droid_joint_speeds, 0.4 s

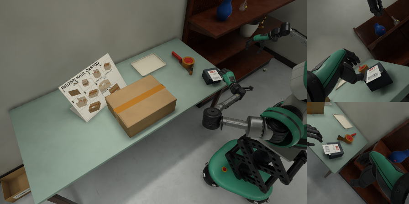R joints 109 75 -74 114 87 -79 25, 497 -277 299, 1 0 -100, 97 26 1, 62, tips 15 8 124, 21 85 125, 4 85 125, -12 86 122, -27 88 109. L joints 87 37 -101 125 -18 -66 98, 516 -47 165, 69 -30 -66, -60 27 -75, 35, tips 15 -22 124, 21 -72 125, 4 -72 125, -12 -73 122, -28 -74 109. Torso joints 217. Base. Camera 86 940 1104, 47 -37 -80, -61 -79 1

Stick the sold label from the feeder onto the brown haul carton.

[0.00, 0.01, 0.00, 0.01, 0.00, 0.00, 0.00, 0.35, 0.000, 0.000, 0.000, 0.000, 0.000, 0.000, 0.000, 0.000, 0.000, 0.000, 0.000, 0.000, 0.000, 0.000, 0.000, -0.51, -0.25, -0.29, -0.62, -1.29, -0.10, 0.67, 0.64, 0.000, 0.000, 0.000, 0.000, 0.000, 0.000, 0.000, 0.000, 0.000, 0.000, 0.000, 0.000, 0.000, 0.000, 0.000, 0.000, 0.000, 0.000, 0.000]
